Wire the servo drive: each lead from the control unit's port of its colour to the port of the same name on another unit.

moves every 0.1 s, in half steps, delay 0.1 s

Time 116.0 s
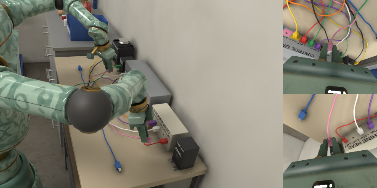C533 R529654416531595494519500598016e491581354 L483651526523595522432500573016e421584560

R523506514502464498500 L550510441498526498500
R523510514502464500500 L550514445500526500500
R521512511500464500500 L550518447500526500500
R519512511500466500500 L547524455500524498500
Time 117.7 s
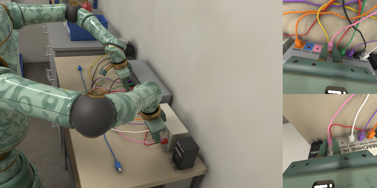C533 R540660423530595511464500593016e492586356 L507662504529595512464500593016e438591543

R485514543502500494500 L517508457
R489520541502498494500 L519514461
R500522532 L522518475500500498500
R508522523500500498500 L523520490
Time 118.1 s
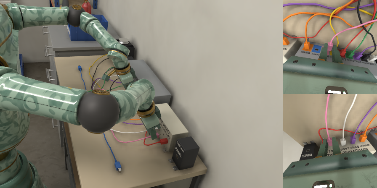C533 R538663431533594513464500593016e494587361 L511663496529595512464499593016e443593536

R515512515 L522514499
R517504509 L520504505
R518498507502500498500 L516498507
R516498505 L516498505
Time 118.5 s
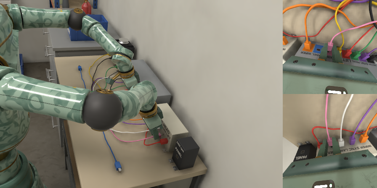C533 R541666435534593513464500593016e495589366 L516667496529595512464500593016e445595532

R522498507502500496500 L520498507500500498500
R531500512500500494500 L525500510500500496500
R539502515 L531500514
R535502514502498496500 L533498514
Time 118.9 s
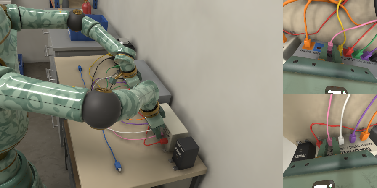C533 R543666436534593513464500593016e496590368 L518666496529595511464500593016e446596530

R535502512505498490500 L527498510503500492500
R531504512 L525498510505500488500
R520504507505500492500 L516498505503500492500
R512504505502498496500 L506498502500500498500
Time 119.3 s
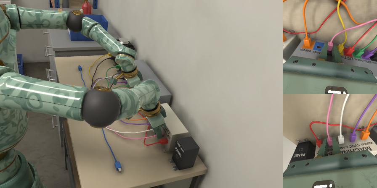C533 R544666436535593512464501593016e496590369 L519666497530595512464500593016e446597529

R510504505502498498500 L506498502
R510504505 L506498502
L506498502500500498500
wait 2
R514504505503498492500
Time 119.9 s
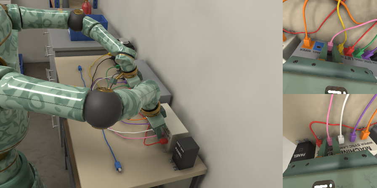C533 R544666436534593513464500593016e496590368 L519666497530595512464500593016e446596530

R520504507505498488500
R527504510 L506498502
R535504512
R537504513505500488500
